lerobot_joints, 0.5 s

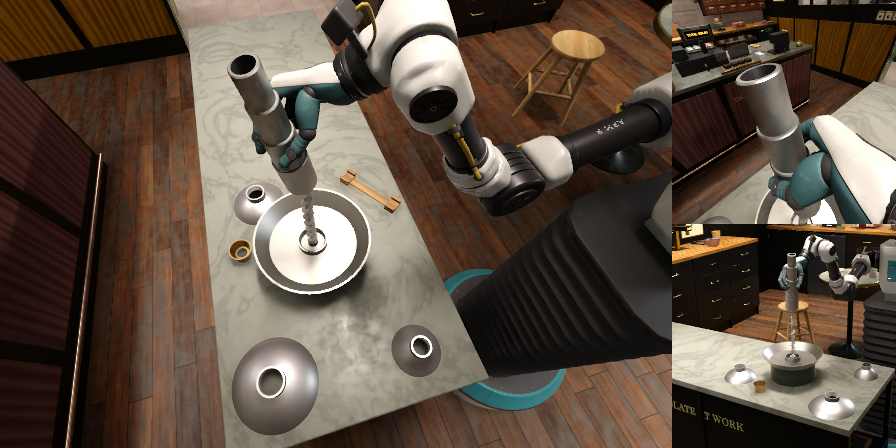R joints 70 -3 78 -16 -94 63, 700 -237 1213, 53 35 -78, 56 -83 1, 27, tips 15 26 124, 23 64 124, 6 72 125, -10 44 56, -22 42 51. Torso joints 329. Base. Camera 689 74 1537, -11 -48 -87, -97 25 -1
{"j1.pos": 69.8, "j2.pos": -2.7, "j3.pos": 78.1, "j4.pos": -15.6, "j5.pos": -94.0, "j6.pos": 62.8, "grip.pos": 28, "thumb_x.pos": 15.3, "thumb_y.pos": 26.0, "thumb_z.pos": 123.6, "index_x.pos": 23.1, "index_y.pos": 63.6, "index_z.pos": 124.4, "middle_x.pos": 6.2, "middle_y.pos": 72.5, "middle_z.pos": 124.8, "ring_x.pos": -10.2, "ring_y.pos": 43.8, "ring_z.pos": 55.9, "little_x.pos": -21.9, "little_y.pos": 41.9, "little_z.pos": 50.8, "t1.pos": 328.7, "forward.pos": 0.0, "left.pos": 0.0, "turn_left.pos": 0.0}

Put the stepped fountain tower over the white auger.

{"j1.pos": 62.4, "j2.pos": -1.3, "j3.pos": 86.1, "j4.pos": -12.6, "j5.pos": -91.2, "j6.pos": 65.1, "grip.pos": 13, "thumb_x.pos": 15.6, "thumb_y.pos": 53.1, "thumb_z.pos": 113.7, "index_x.pos": 21.7, "index_y.pos": 53.1, "index_z.pos": 121.3, "middle_x.pos": 5.6, "middle_y.pos": 59.3, "middle_z.pos": 120.3, "ring_x.pos": -10.3, "ring_y.pos": 43.5, "ring_z.pos": 55.9, "little_x.pos": -21.3, "little_y.pos": 41.5, "little_z.pos": 51.3, "t1.pos": 328.9, "forward.pos": 0.0, "left.pos": -0.1, "turn_left.pos": 0.0}
